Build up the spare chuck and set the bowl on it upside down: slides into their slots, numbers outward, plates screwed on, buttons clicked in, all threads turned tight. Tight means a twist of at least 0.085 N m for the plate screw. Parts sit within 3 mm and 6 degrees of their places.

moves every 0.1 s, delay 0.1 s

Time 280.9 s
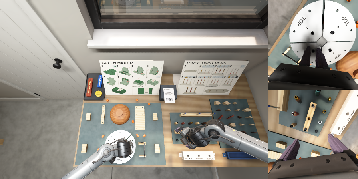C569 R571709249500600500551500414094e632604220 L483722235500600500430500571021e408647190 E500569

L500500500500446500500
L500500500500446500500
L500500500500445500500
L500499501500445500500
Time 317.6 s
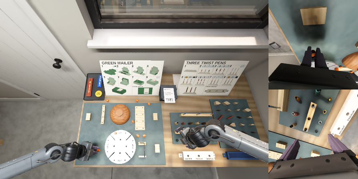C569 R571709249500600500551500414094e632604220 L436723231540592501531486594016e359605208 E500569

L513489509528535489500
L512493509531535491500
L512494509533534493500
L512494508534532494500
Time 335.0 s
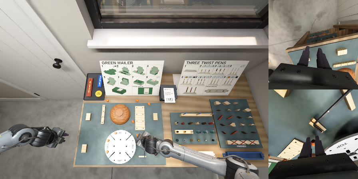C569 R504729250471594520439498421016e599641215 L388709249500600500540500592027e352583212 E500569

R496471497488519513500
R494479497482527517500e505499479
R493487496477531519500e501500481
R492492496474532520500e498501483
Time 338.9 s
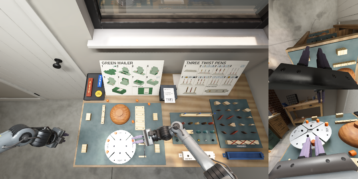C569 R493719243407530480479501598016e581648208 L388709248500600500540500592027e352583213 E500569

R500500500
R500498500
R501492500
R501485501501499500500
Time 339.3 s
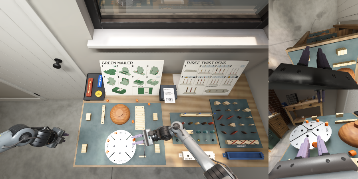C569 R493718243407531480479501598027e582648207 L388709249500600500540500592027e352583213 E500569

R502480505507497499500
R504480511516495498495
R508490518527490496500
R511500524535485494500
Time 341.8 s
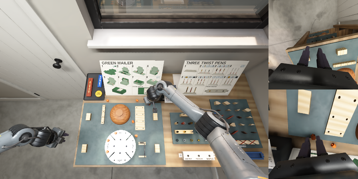C569 R525729309500600500406500466022e573630258 L388709249500600500540500592027e352583213 E500569

R500510499500497500500
R500514499500497500500
R500515500
R499512500
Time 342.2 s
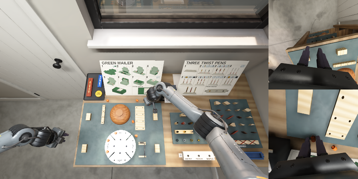C569 R525734308500600500407500462022e570631258 L388709249500600500540500592027e352583213 E500569

R500507500500500500478
R500503500
hold
hold
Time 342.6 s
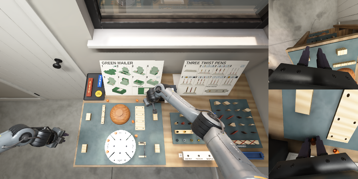C569 R525736308500600500407500462016e569631258 L388709249500600500540500592027e352583213 E500569

R500499500
R500494499500501500500
R500489498500504500500
R500489492500514500500e511502495
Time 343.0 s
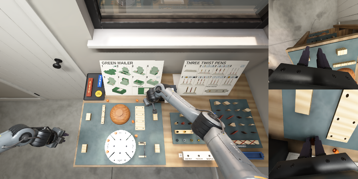C569 R524735308500600500407500463015e571631258 L388709249500600500540500592027e352583213 E500569

R500492486500525500500
R499495481500533500500
R499497480500537500500
R499498481500536500500
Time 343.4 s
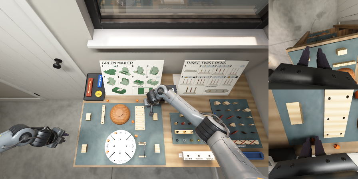C569 R524731302500600500400500503015e575636250 L388709249500600500540500592027e352583213 E500569

R500500484500531500500
R500508489500520500500
R500515494500510500500
R499513499500504500500
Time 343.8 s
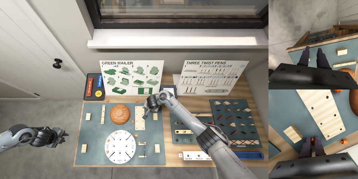C569 R524733296500600500409500541015e575640243 L388709248500600500540500592027e352583213 E500569

R499508500
hold
R500501500
hold
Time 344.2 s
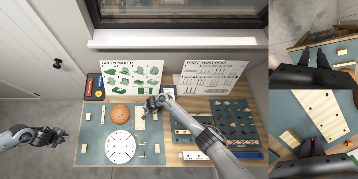C569 R524736296500600500410500543015e575640244 L388709249500600500540500592027e352583213 E500569

hold
R500500500500500500510
R500500500500500500506
hold
hold
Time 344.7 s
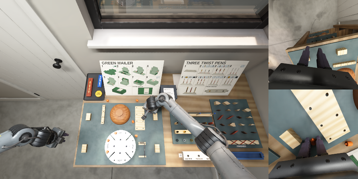C569 R524736296500600500410500543025e575640244 L388709249500600500540500592027e352583213 E500569

R500499500
R500492500
R500485500500499500500
R501479500499495501500
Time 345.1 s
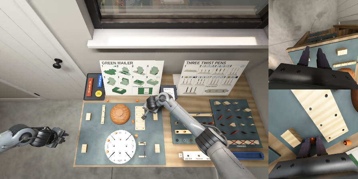C569 R524733296500600500409500542021e576640243 L388709249500600500540500592027e352583213 E500569

R500477500499488501507e506495507
R500484501498476501500
R500493501497465502500
R500498500496459503500
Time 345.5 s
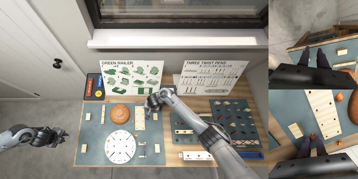C569 R524726296498600497400499509028e578637248 L388709249500600500540500592027e352583213 E500569

R501500501496456504500
R500500501497455505500
R501500501497455506500
R501500501497455507500
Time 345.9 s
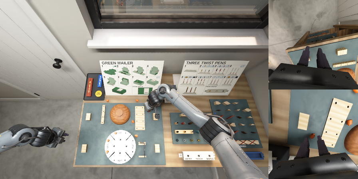C569 R524726296495599490417491445029e578632255 L388709248500600500540500592027e352583212 E500569

R500499501498456508500
R500499501499456509500
R500500501499455509500
R500499501499455510500
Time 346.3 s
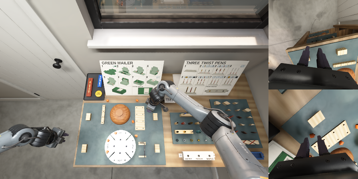C569 R524726296492598483472481406029e577627261 L388709248500600500540500592027e352583212 E500569

R500499501500456511500
R501500501500456511500
R501500501500456512500
R500499501501457513500
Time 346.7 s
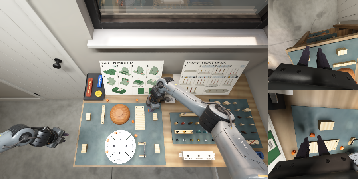C569 R524726297489596476540482410029e574623266 L388709249500600500540500592027e352583213 E500569

R500499501502457513500
R500500500501460513500
R500500501501466512500
R501504500501477508500
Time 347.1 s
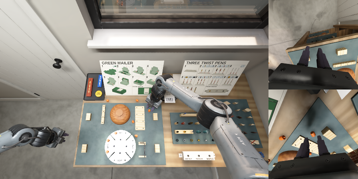C569 R525725297486594470585496448029e570619269 L388709249500600500540500592027e352583213 E500569

R500508500501488504500
R500507500500496502500
hold
hold
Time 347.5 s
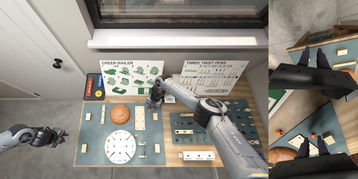C569 R525728297485594469590500457028e567619270 L388709249500600500540500592027e352583213 E500569

hold
R501505501
R502510501
R501514500
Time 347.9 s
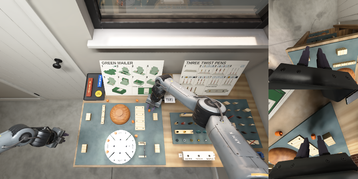C569 R525730298485594469590500457028e565620270 L388709249500600500540500592027e352583213 E500569

R500516500501500500500
R500513500
R500508500500500500471
hold
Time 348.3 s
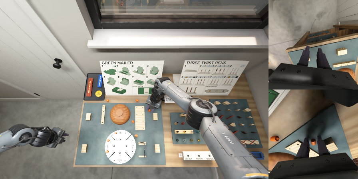C569 R525735297485594469590500457029e558622269 L388709248500600500540500592027e352583213 E500569

hold
hold
hold
R499501500
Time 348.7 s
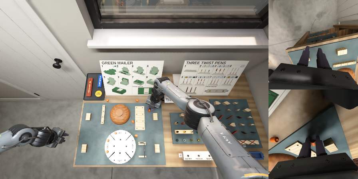C569 R526735298486594469590500457016e558621269 L388709249500600500540500592027e352583213 E500569

R499500500
R498494498501499501500
R495487496502496504500
R489485489505487513500
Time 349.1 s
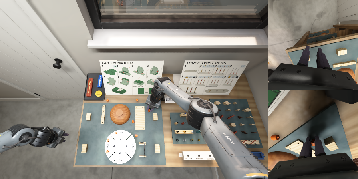C569 R524733297484594470592503460015e565621269 L388709249500600500540500592027e352583213 E500569

R479486481510478522500e552506483
R472487474515471527500 L500500499
R469487471519468530500
R467487470523468531500
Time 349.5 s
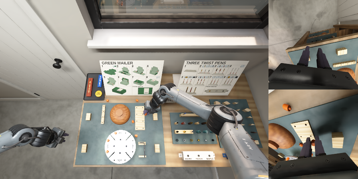C569 R513727287460589478591542503015e586623260 L388709249500600500540500592027e352583213 E500569

R468487470526469530500
R467487469529470529500
R467486470531472529500
R468486470534475527500
